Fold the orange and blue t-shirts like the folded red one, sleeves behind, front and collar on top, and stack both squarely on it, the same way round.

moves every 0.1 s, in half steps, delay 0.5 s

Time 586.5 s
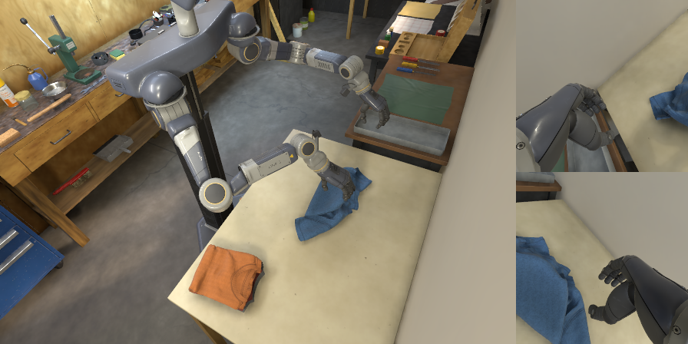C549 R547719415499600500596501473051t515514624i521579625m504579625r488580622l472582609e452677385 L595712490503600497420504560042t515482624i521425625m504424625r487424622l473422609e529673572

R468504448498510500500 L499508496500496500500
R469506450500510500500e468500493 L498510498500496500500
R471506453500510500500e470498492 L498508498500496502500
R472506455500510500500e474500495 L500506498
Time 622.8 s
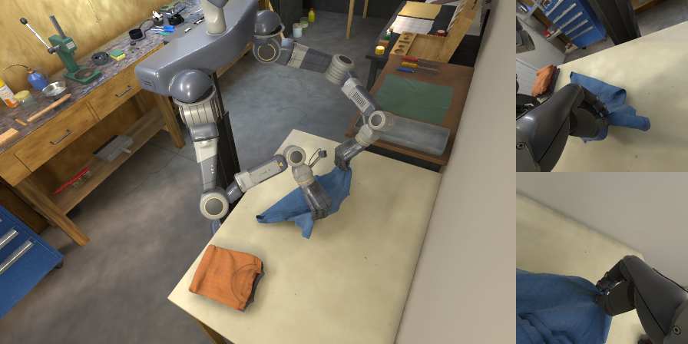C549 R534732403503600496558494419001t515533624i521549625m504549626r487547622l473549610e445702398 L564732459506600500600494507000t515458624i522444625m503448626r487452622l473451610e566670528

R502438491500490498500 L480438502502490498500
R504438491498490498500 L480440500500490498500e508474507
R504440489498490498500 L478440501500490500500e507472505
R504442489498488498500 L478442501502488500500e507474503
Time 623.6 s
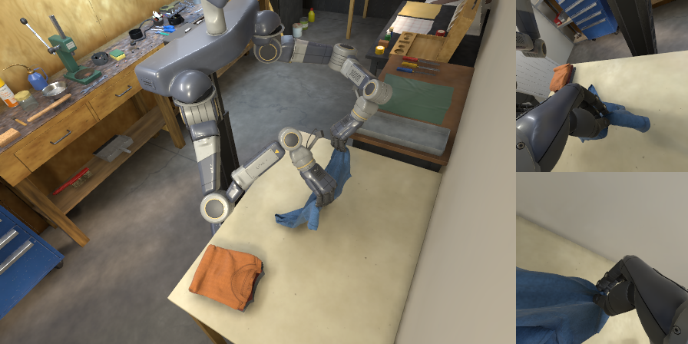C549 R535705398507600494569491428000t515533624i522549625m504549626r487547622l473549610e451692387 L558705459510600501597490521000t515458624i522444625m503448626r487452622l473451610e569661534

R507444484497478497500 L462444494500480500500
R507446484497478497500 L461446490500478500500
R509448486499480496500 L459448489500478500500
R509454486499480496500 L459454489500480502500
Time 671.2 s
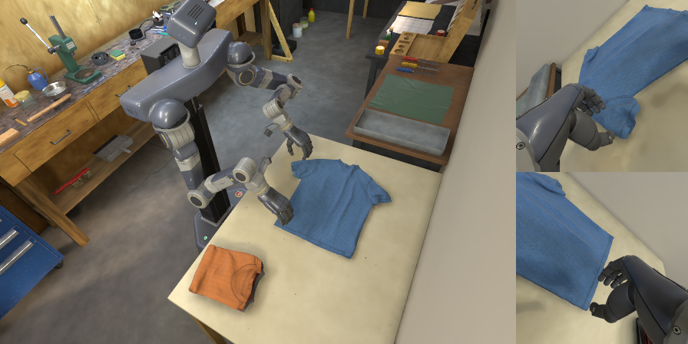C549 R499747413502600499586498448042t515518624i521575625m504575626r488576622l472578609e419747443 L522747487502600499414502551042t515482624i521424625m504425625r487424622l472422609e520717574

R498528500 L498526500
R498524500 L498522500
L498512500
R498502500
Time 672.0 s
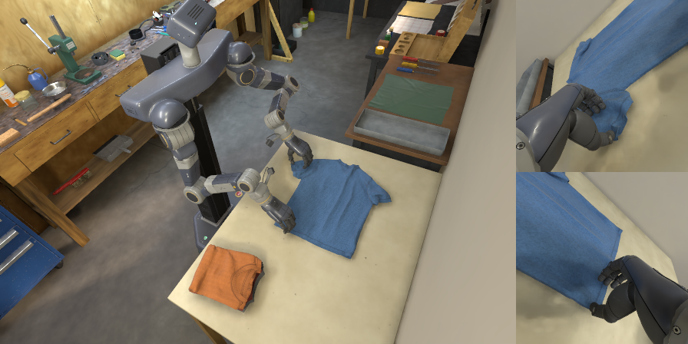C549 R500760412502600499586498448042t515518624i521575625m504575626r488576622l472578609e414748450 L522760487502600499414502552042t515482624i521425625m504425625r487424622l472422609e516719577

R498502500 L498502500
R498504500 L498506500
R498506500 L498506500
R498506500 L498506500
L498508500t501500500
R498504500
Rm500501499
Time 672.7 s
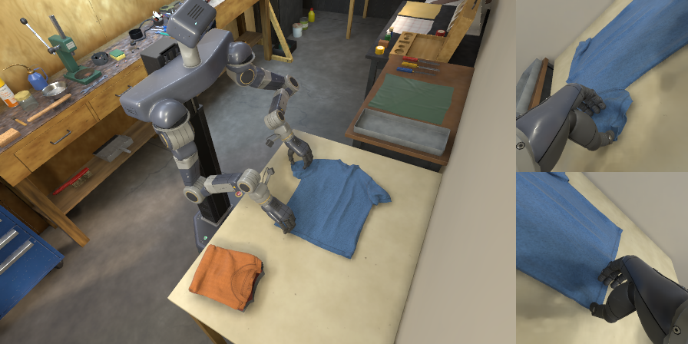C549 R500760412502600499586498448042t515518624i521575625m504575626r488576622l472578609e413748450 L522760487502600499414502552042t515482624i521425625m504425625r487424622l472422609e516720577

Lt501500501
hold
R500504500
Rm500500501
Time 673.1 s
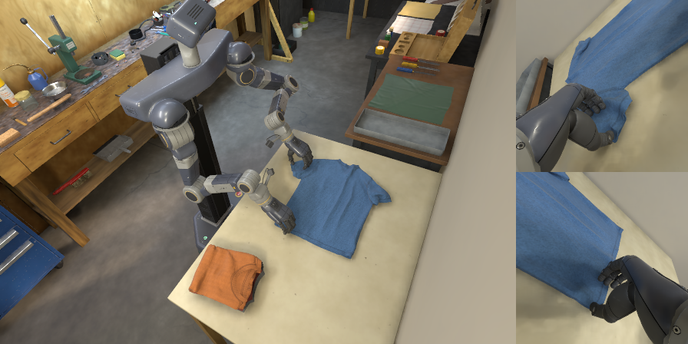C549 R500761412502600499585497448042t515518624i521575625m504575626r488576622l472578609e413748451 L522761487502600499414502551042t514482624i521424625m504425625r487424622l472422609e516720578

Lt502500500
Rt500503501i500496500m500497501r500496500l500495500 Lt501496500i500503500m500504500r500504500l500505500
Rt500504500i500495500m500495500r500495500l500494500 L500506500t501495500i500504500m500505500r500505500
Rt500505500i500495500m500495500r500495500l500494500 Lm500505500r500505500l500505500
Rt500506500i500495500m500495500r500495500l500494500 L500504500t501495500i500504500m500505500r500505500l500505500
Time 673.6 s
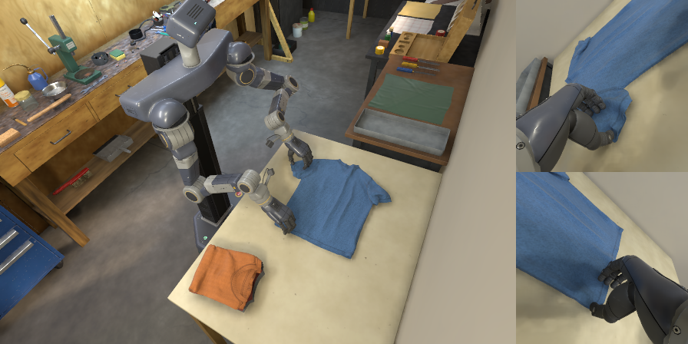C549 R500761412502600499585498448042t515518624i521575625m504576625r488576622l472578609e413748450 L522761487501600499414502552042t514481624i521424625m504425625r487424622l472422609e516720578

Ri500495500m500495500r500495500l500495500 Lt501494500i500504500m500505500r500505500l500505500
Rt500505500i500495500m500495500r500495500l501495500 Lm500505500r500505500l500505500
R498506500t500506500i500494500m500495500r500495500l501495500 Lt500494500i500504501m500505500r500505500l500505500
Rt501506500i500494500m500495500r500495500l500495500 Lt500494500m500505500r500505500l500505500
Rt501506500i500494500m500495500r500495500l500495500 Lt500493500i500505500m500505500r500505500l500505500
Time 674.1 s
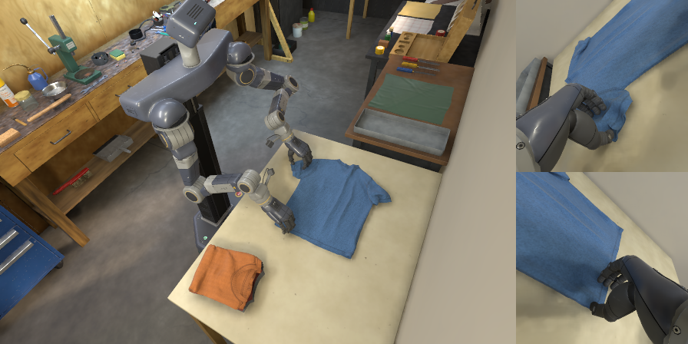C549 R500761412502600499586498448036t515520624i521571625m504571625r488572622l472572609e413748450 L522761487501600499414502552037t514480625i521428625m504429625r488428622l472427609e516720577

Rt501506500i500494500m500495500r500495500l500495500 L500506500t500493500i500507500m500506500r500505500l500505500
Rt500506500i500494500m500495500r500495500l500495500 Lt501493500i500507500m500506500r500505500l500505500
R498504500t500507500i500493500m500495500r500495500l500495500 Lt501492500i500506500m500506500r500505500l500505500
Rt500507500i500493500m500495500r500495500l500495500 L500504500t501492499i500507499m500506499r500505500l500505500
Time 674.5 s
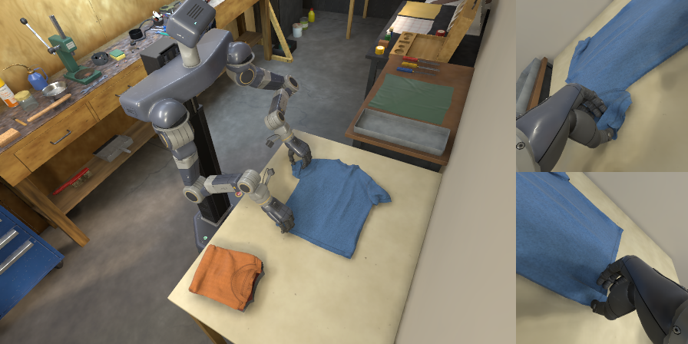C549 R500761412502600499586498448027t514524625i521565626m504566625r488565622l473566609e413748450 L522761487501600499414502552029t515477625i521432625m504435626r488434622l472433609e516720578

Rt500507499i500492499m500495500r500495500l500495500 Lt501492499i500507499m500506499r500505500l500505500
R498506500t500508499i500492498m500494500r500495500l500495500 Lt500492499i500506500m500506500r500505500l500505500
Rt500508499i500493498m500494500r500495500l500495500 Li500505500m500505500r500505500l501505500
Rt500503499m500494499r500495500l500495500 L498504500t500494500i500506499m500505500r500505500l501505500
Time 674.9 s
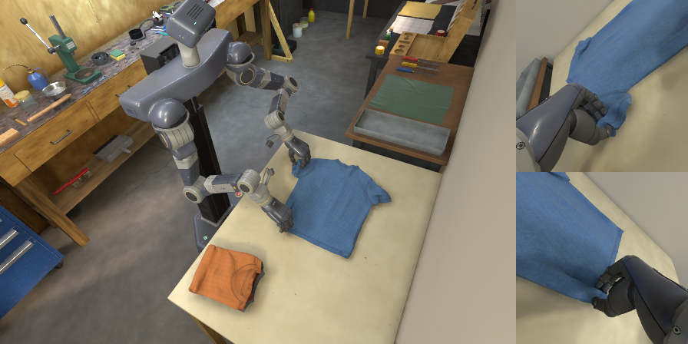C549 R500761412502600499586497448015t515529625i521558626m504560625r488559622l473560609e413748450 L522761487501600499414502552017t514472625i521439626m504441626r488441622l472440609e516720578

Rm500494499r500495500 L498506500i500507498r500505500
R498506500t502519493i498490496m500495497 Lt502483494i499510496m500506497
Rt504534485i498483492m501492495 L498506500t504467485i498518492m501510494
Rt506545476i497477488m501490493 Lt506457475i497525488m502514492
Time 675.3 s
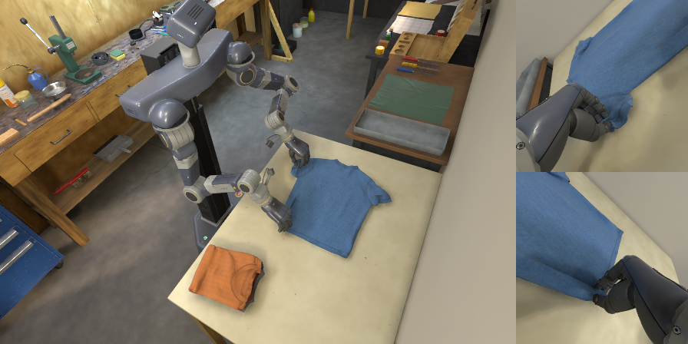C549 R500761412502600499586497448004t515534625i521551626m504554626r488553622l472554609e413748450 L522761487502600499414502552002t515464625i521446626m504448625r487447622l472446609e516720578

R498504500t506543477 Lt506458476m502513493
L498504500i496524488
Rt506542477 Lt506458476i496524487
Li496525487
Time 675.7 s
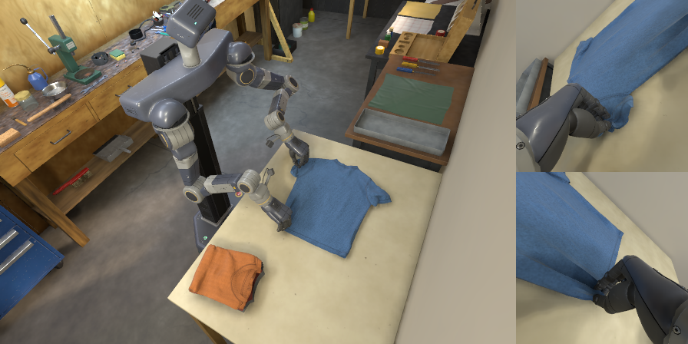C549 R500761412502600498586497448001t515534625i521550626m504550626r488547622l472549609e413748450 L522761487502600498414502552000t515463626i521448626m504450626r487453622l473451609e516720578

R498506500
L500506500
hold
hold
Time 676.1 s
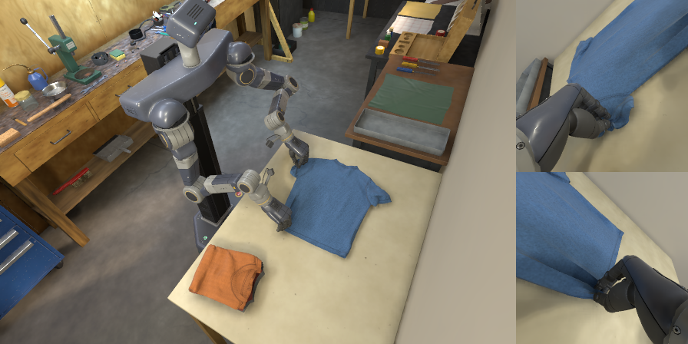C549 R500761412502600499585497448000t515537625i521551626m505551625r488547622l472549609e413748450 L522761487502600499414502552000t515461625i522449626m503452625r487453622l473451609e516720578

hold
hold
L498504500
hold
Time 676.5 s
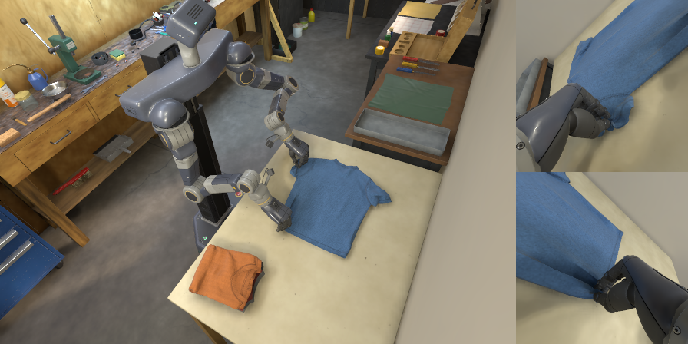C549 R500761412502600498585497448000t515537625i522551626m505551625r488547622l472549609e413748451 L522761487502600498414502552000t515461625i522448626m503452625r487453622l473451609e516720578

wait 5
R500504500500500502500 L502496500502500502500
R500502500503500503500 L504488499503500503500
R502500500503500505500 L507480496503500503500
R500496500503500505500 L507474494503500503500
R500494500503500505500 L507472492503502505500
R502492498503500505500 L508472492503502505500
R502490498506500507500 L514472491503500505500
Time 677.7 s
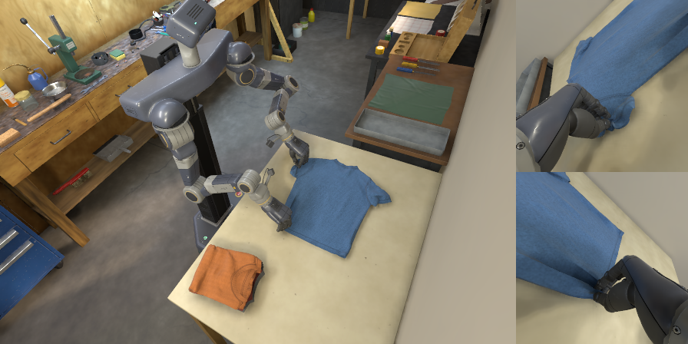C549 R500761412501600499585498448000t515537625i522551626m505551625r488547622l472549609e413748450 L522760487501600500414501551000t515461625i522448626m503452626r487453622l473451609e516720577

R502490500506500507500 L518470490503500505500
R503490497503500505500 L522470487504500507500
R505490497504500507500 L523472485504500507500
R505490497504500507500 L527474482503500505500e527476474
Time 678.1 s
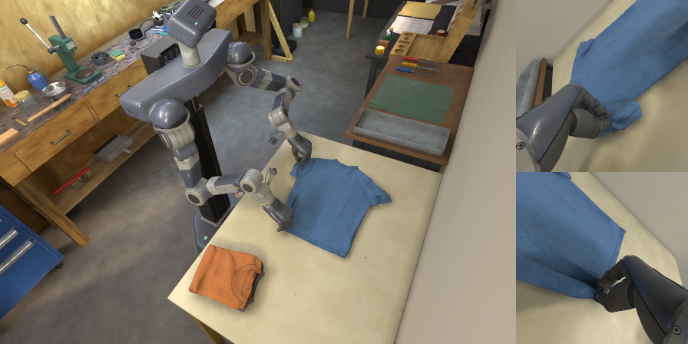C549 R500760412497600501585503448000t515537625i522551626m505552625r488547622l472549609e416747447 L524755485497600502415497552000t515461625i522448626m503452626r487453622l473451609e518719574

R505490497504500507500 L531476481506500507500
R505492497506500507500 L535478480506500507500
R505492497506500507500 L536480478504500507500
R505492495506500507500 L538484477504500507500
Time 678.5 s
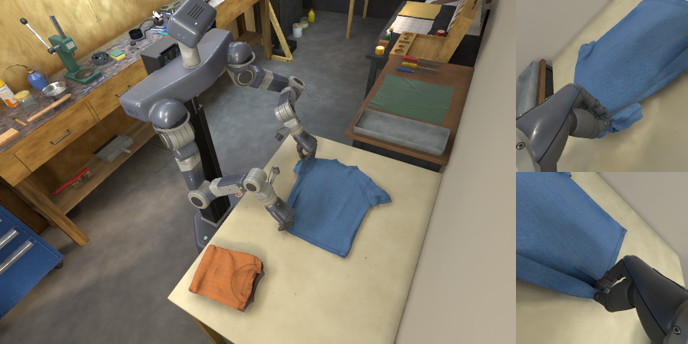C549 R501758411492600505585509448000t515538625i522551626m505552625r488547622l472549609e420746442 L529748483492600505415491552000t515461625i522448626m503452626r487453622l473451609e523717570

R505494495506500507500 L538490477504500507500
R505494497504500507500 L538496477504500507500
R507496496504500507500 L538500477504500507500
R507498496504500507500 L538504477503500505500e514480472
